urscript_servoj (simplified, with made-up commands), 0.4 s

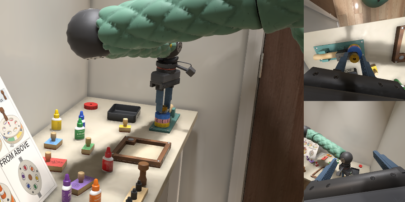R joints 11 23 -2 136 63 -57 143, 656 -157 407, 65 76 -7, 72 -59 36, 110. L joints 72 28 -93 96 -108 80 -97, 747 9 78, 0 0 -100, -22 98 0, 38. Torso joints 841. Base. Camera -376 1158 580, 69 -67 -29, -68 -73 7
right: servoj([0.1914, 0.4063, -0.0301, 2.3739, 1.1011, -0.9981, 2.4903])
right: rq_move(0)
left: servoj([1.2541, 0.4834, -1.6233, 1.6824, -1.8832, 1.4046, -1.6889])
left: rq_move(166)
set_torso([0.841])
set_base([0.000, 0.000, 0.0000])

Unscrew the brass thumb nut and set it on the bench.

left: servoj([1.3078, 0.4791, -1.6928, 1.6828, -1.8440, 1.3589, -2.4750])
